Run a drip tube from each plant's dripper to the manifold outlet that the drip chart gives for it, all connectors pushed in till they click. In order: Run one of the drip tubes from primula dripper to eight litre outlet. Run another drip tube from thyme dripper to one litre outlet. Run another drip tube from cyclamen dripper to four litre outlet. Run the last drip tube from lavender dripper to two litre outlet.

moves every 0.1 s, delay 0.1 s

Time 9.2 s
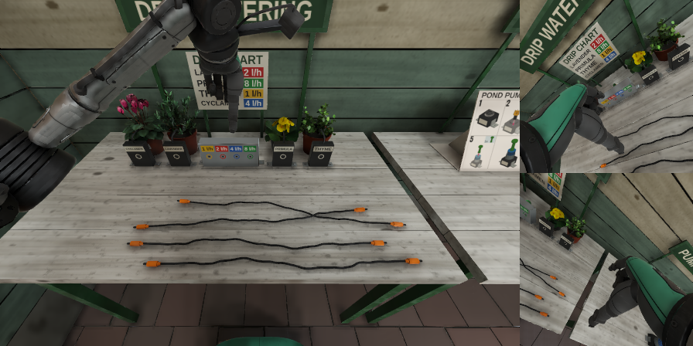C544 R612526323501600501498499600072t515488623i515605624m506544574r490540566l479539560e626532236 L476557352493600499511500401071t515512623i515396624m506456574r490460566l478461560e413547296 E500540

L438567507500494512500e467544471
L434569500500495515500e467542466
L432568492499495517500e468537461
L433564485498497518500e469531458
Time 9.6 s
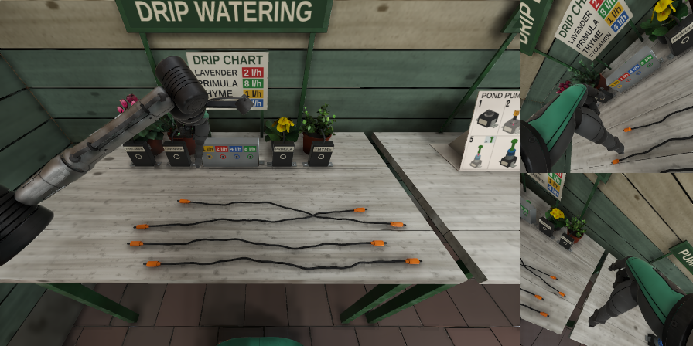C544 R612526323501600501498499600072t515488623i515605624m506544574r490540566l479539560e626532236 L450584352475597498517502402071t515512623i515396624m506456574r490460566l478461560e400564282 E500540

L436557478497498520500e471524456
L440550473497500521500e474518457
L446541471497501520500e476511459
L453533471496503519500e479507462
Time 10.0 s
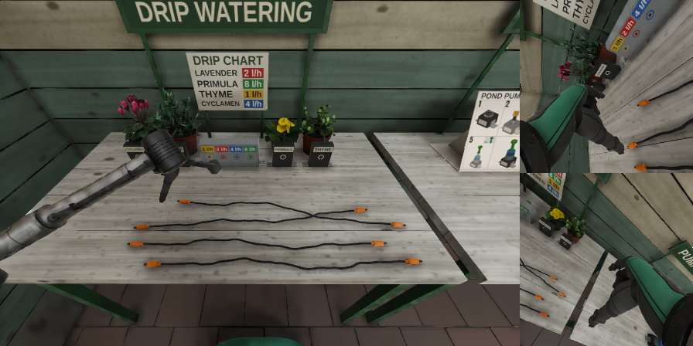C544 R612526324501600501498499600072t515488623i515605624m506544574r490540566l479539560e626532236 L425604342450586494517503402071t515512623i515396624m506456574r490460566l478461560e389571265 E500540

L460525473496503517500e483503468
L468519476496503515500e486500473
L476514481497503512500e489499480
L485508486498502508500e493498486
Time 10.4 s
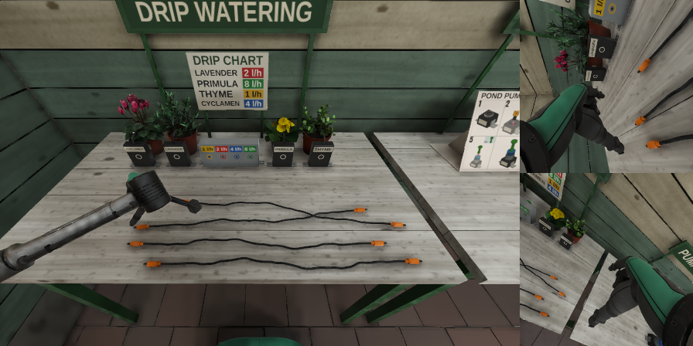C544 R612526324501600501498499600072t515488623i515605624m506544574r490540566l479539560e626532236 L410612332433574493512501401071t515512623i515396624m506456574r490460566l478461560e383572254 E500540

L491504492499501504500e496499492
hold
hold
hold
